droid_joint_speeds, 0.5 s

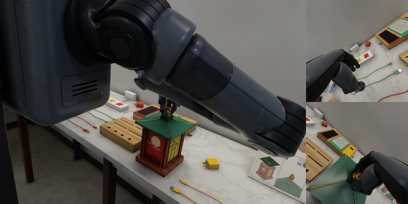R joints 29 59 -58 140 17 -87 80, 449 -113 223, 0 0 -100, 100 -3 0, 28, tips 14 23 123, 25 67 125, 6 68 124, -14 43 57. L joints 32 97 -60 119 47 -34 60, 539 380 208, -1 0 -100, -100 0 1, 42, tips 16 -17 124, 26 -76 124, 6 -76 124, -13 -40 67. Torso joints 771. Base. Camera -208 -432 537, 81 47 -36, 53 -84 10

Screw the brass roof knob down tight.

[-0.10, -0.18, 0.34, 0.13, 0.11, -0.32, -0.21, 0.65, 0.003, 0.005, 0.000, 0.000, -0.001, 0.000, 0.000, -0.001, 0.000, 0.000, -0.005, 0.012, -0.01, 0.00, 0.00, 0.00, -0.01, 0.01, 0.01, 0.56, 0.000, 0.000, 0.000, 0.000, 0.000, 0.000, 0.000, 0.000, 0.000, 0.000, 0.000, 0.000, 0.004, 0.000, 0.000, 0.000]
